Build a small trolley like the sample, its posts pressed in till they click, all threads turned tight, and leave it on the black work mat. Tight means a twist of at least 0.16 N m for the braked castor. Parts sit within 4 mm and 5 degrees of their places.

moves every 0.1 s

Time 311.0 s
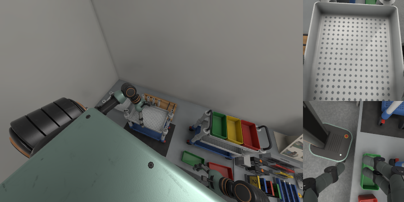C556 R560667246465591522525486596029t500476645i512523646m488523647e549620161 L495657328545587481460500408126t500588637i512414639m488412637e412618286 E533555

L499529498
L499528498
L500527499
L500521499
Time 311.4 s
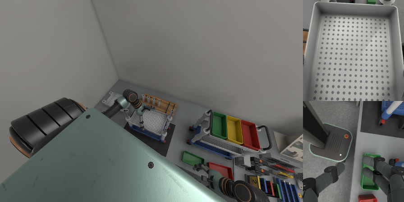C556 R560667246465591522525486596029t500476645i512523646m488523647e549620161 L495669328545587481460500408126t500588637i512414639m488412637e416622280 E533555

L500513498
L499505498
L499501499
hold
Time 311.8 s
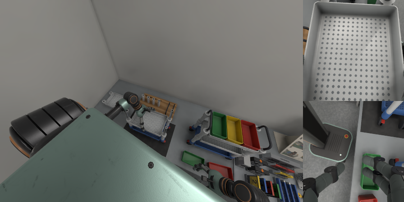C556 R560667246465591522525486596029t500476645i512523646m488523647e549620161 L495673328545587481460500408126t500588637i512414639m488412637e418623279 E533555

hold
Lt500481508i500512505m500517508
Lt500494503i500504502m500506503
L500499499500500500500t500501500i500499500m500499500
Lt500502499i500498499m500498499
Lt500503497i500497497m500497498
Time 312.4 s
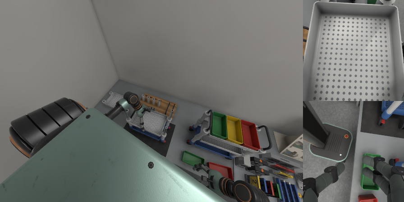C556 R560667246465591522525486596029t500476645i512523646m488523647e549620161 L495673329545587481460500408126t500590636i512412638m488409636e418623279 E533555

Lt500503497i500496497m500497498
Lt500512489i500486491m500488492
Lt500511491m500489493
Lt500508493m500492495
